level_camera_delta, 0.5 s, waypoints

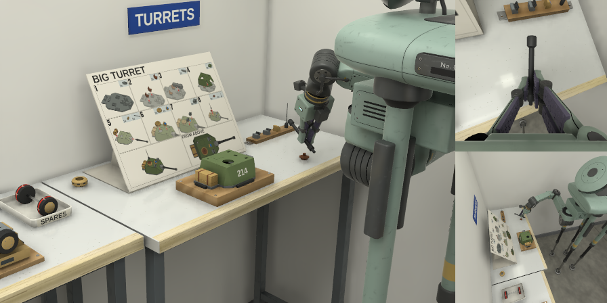R 220 542 1610, -9 88 47, 87 -16 47, 9. Base. Camera 612, 1 34 94, 100 -2 0

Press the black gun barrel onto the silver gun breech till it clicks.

R445493459484559533491 B500500500
